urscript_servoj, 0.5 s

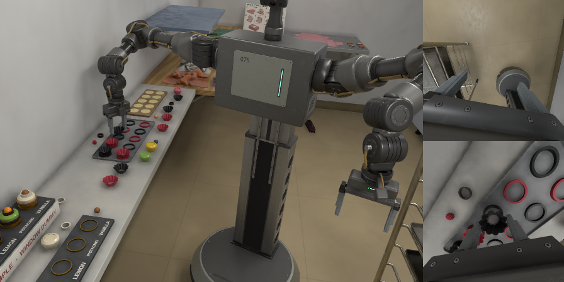R joints 84 105 -107 118 -69 -8 25, 213 -598 900, 0 1 -100, -97 25 0, 55. L joints -46 132 29 109 -58 18 140, 473 442 1046, 0 0 -100, 0 -100 0, 110. Torso joints 786. Base. Camera 1325 421 1644, -79 -39 -47, -47 88 6
servoj([1.4721, 1.8389, -1.8615, 2.0521, -1.2104, -0.1456, 0.4391]) # right
rq_move(128) # right
servoj([-0.7979, 2.2951, 0.5042, 1.9005, -1.0108, 0.3223, 2.4501]) # left
rq_move(0) # left
set_torso([0.786])
set_base([0.000, 0.000, 0.0000])

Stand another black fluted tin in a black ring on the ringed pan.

servoj([1.4467, 1.8111, -1.9313, 2.0194, -1.1157, -0.1693, 0.4202]) # right
rq_move(93) # right
set_base([0.000, 0.000, 0.0001])
